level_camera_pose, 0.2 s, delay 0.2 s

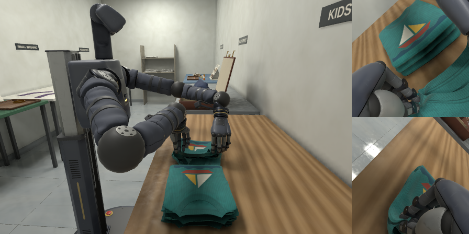R -2 382 772, 4 100 2, 9 -2 100, 0, tips 17 38 125, 23 52 126, 5 47 126, -13 48 122, -28 50 109. L 156 378 751, -4 100 -3, 17 4 98, 0, tips 14 -42 125, 22 -52 126, 2 -51 126, -13 -47 122, -28 -49 109. Base. Camera 443, 0 29 96, 100 2 0
R500596443504600502509498600000t500500500i500500500m500500500r500500500l500500500 L539594438496600497517504598000t500500500i500500500m500500500r500500500l500500500 B500500500

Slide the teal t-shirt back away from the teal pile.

R499601441504600503511496599049t498477499i498526500m499531500r500527500l500529500 Lt506461478i497522490m503513493r500499500l500499500
